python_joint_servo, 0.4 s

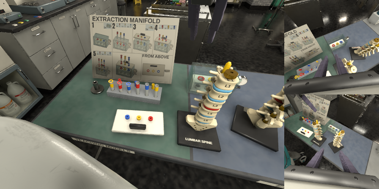R joints 149 80 -103 113 -58 89 -3, 390 -291 342, 44 43 -79, 71 -71 1, 65. L joints 137 27 -103 101 -77 79 72, 501 74 314, 54 -6 -84, -2 -100 5, 31. Torso joints 373. Base. Head 30 46. Camera 140 40 443, 60 35 -72, 50 -87 0
right.servo_j([2.607, 1.400, -1.795, 1.964, -1.006, 1.554, -0.054])
right.gripper.move(0.065)
left.servo_j([2.394, 0.476, -1.791, 1.762, -1.345, 1.376, 1.253])
left.gripper.move(0.031)
torso.move(0.373)
base.move(0.000, 0.000, 0.000)
head.move(0.524, 0.807)

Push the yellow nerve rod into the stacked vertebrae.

left.servo_j([2.443, 0.599, -1.752, 1.891, -1.358, 1.388, 1.151])
